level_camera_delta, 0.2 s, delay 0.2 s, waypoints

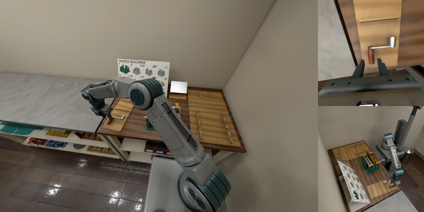R -349 591 412, 0 100 0, 97 0 -23, 38. Base. Camera 658, 0 75 66, 100 0 0

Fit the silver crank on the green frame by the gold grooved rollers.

R500525499 B500500500
